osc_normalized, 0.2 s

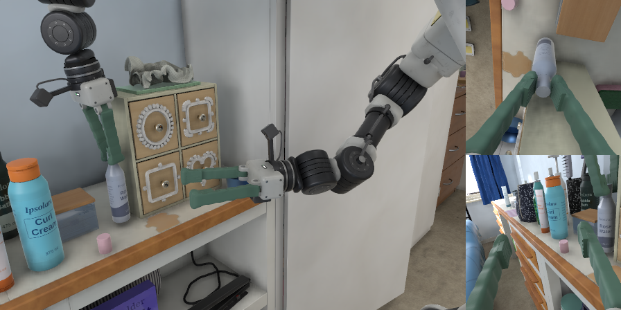R 457 242 854, 45 89 4, 89 -45 0, 91. L 647 307 888, 0 -16 -99, 100 0 0, 18. Camera -45 587 1126, 70 -63 -33, -67 -74 -4

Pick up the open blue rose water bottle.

[0.000, 0.000, 0.000, 0.000, 0.000, 0.000, -0.47, -0.074, 0.070, 0.114, 0.001, 0.001, -0.057, 0.81]
